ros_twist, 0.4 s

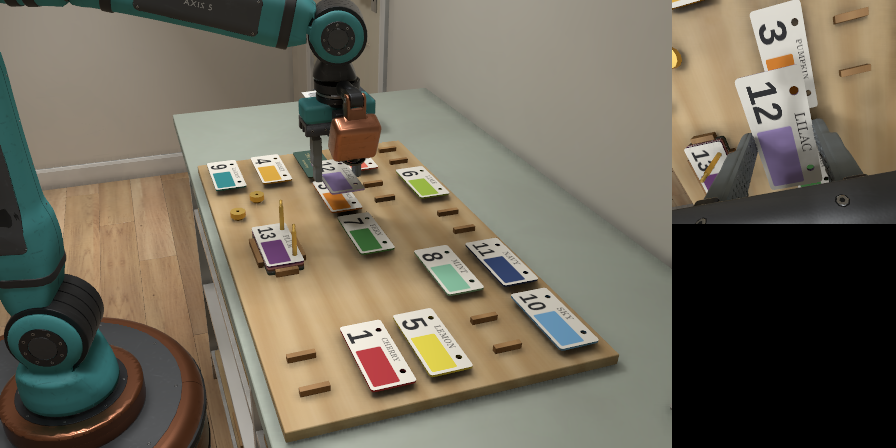R 558 78 103, 0 1 -100, 92 40 0, 54. Camera 665 -916 565, -9 87 -49, 99 11 0

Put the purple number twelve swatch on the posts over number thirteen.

twist: {linear: {x: -0.122, y: -0.187, z: 0.001}, angular: {x: 0.00, y: 0.00, z: 0.00}}
gripper: {position: 0.044}
